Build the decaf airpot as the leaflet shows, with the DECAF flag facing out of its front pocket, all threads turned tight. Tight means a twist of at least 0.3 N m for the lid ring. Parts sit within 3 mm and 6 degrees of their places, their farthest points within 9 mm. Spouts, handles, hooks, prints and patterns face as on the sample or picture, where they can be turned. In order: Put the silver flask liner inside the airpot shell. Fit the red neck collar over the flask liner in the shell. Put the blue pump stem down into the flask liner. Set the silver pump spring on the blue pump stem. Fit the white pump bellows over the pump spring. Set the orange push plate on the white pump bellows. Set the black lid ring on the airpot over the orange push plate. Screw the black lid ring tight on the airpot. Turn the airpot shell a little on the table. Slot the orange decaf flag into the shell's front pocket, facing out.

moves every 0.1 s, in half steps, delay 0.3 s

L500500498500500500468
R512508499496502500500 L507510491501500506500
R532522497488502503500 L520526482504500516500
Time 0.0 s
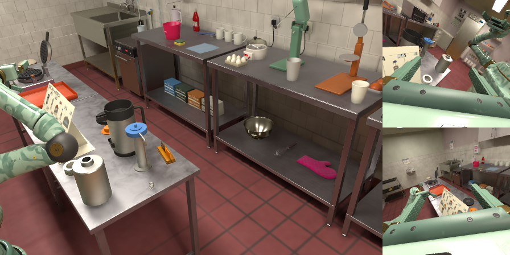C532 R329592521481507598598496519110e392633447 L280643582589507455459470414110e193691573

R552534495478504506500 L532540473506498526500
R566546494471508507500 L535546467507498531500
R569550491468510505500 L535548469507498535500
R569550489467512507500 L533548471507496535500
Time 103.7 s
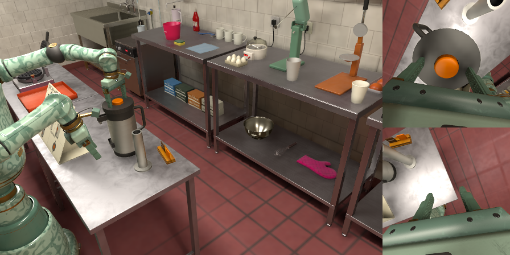C532 R405660476529594515546500411059e343621413 L399668587500600499442499418095e332610615

L498522498504606500500
L498522498504606498500
L498522498502606498500
L498522500502606500500
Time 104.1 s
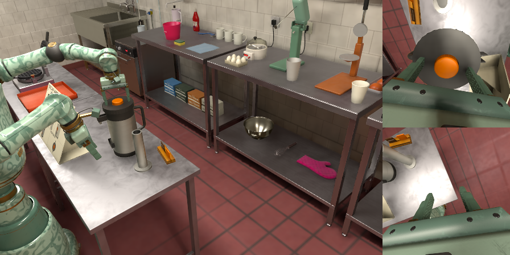C532 R405660476529594515546500411059e343621413 L399669587499600499401499484095e332609614

L498522500500606500500
L498522500500600502500
L498522500500562502500
L498522500500522502500
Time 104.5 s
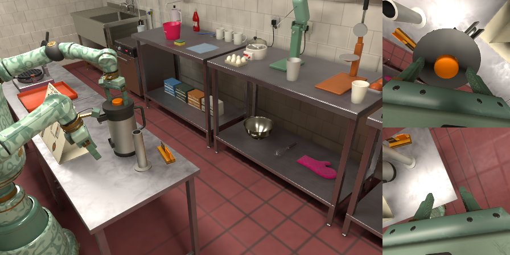C532 R405660476529594515546500411059e343621413 L399669587500600501420500560095e332608614

hold
hold
L498504500
L498488500500492500500
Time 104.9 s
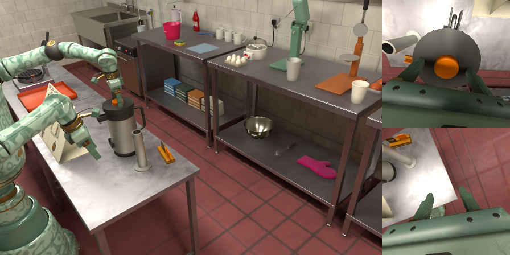C532 R405660476529594515546500411059e343621413 L399669587500600500456500590095e332607614

L498486500500454500500
L496490500500414500500e498504502
L498498498500396498500
L500500500500394498500
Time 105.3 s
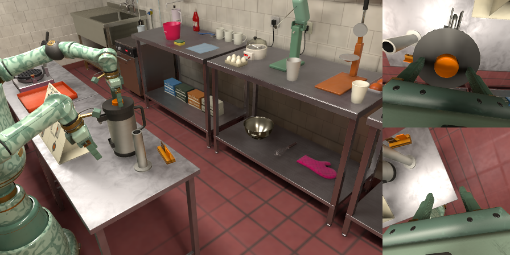C532 R406661477529595515546500411059e343621413 L399667587500600500450500587096e332607614

L500500502498392498500
L498500500498392498500
L498500500498392498500
L500500500500392500500
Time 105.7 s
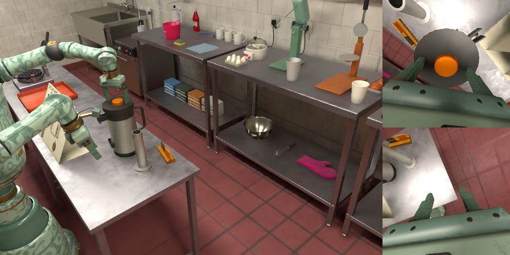C532 R405660476529595515546500411059e343621413 L399667587500600500404500527096e332607614

L500500500498392500500
L498500500498392498500
L498498500500392498500
L498498500500392498500
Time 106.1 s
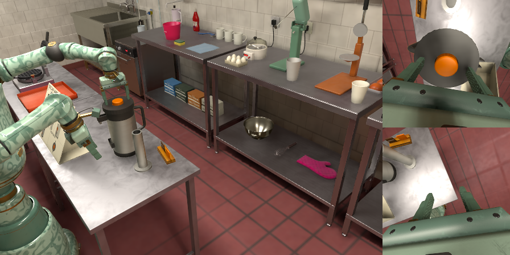C532 R405660476529595515546500411059e343621413 L399667587500600500415500447096e332608614

L500500500500394498500
L500500500498394498500
L498500500498392498500
L498500500498392500500e500512502
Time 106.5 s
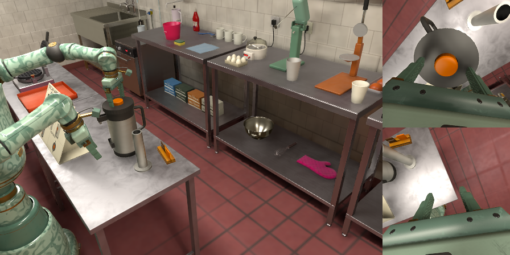C532 R405660476529595515546500411059e343621413 L399667587500600500481500402096e332609615

L498500500498392500500
L498500500500392500500
L500500500500392498500
L500500498500392498500
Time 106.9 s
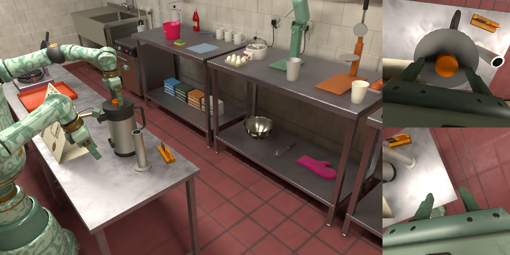C532 R405660476529595515546500411059e343621413 L399667587500600500558500419096e332611616

L498500500498394500500
L498498500498394498500
L498500500500392498500
L498500500500392500500
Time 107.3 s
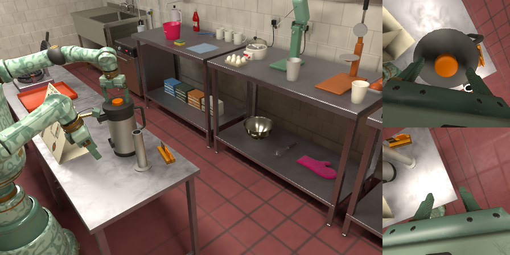C532 R405660476529595515546500411059e343621413 L399667587500600500599500487096e332613616

L500500500498392500500e502518498
L500498498498392498500
L498500500500392498500
L498500500500400498500
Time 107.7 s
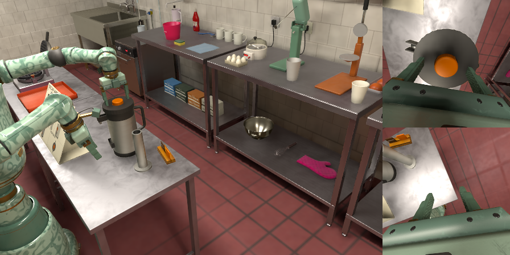C532 R405660476529595515546500411059e343621413 L399667587500600500577500564096e332615616

L498508500498438500500
L498516500
L500520500500498500500
L500520500
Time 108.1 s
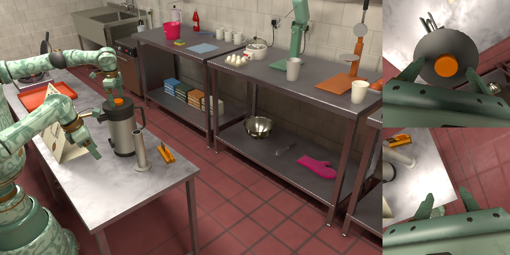C532 R405660476529595515546500411059e343621413 L399667587500600500513500599096e333618616

L500522500
hold
hold
hold
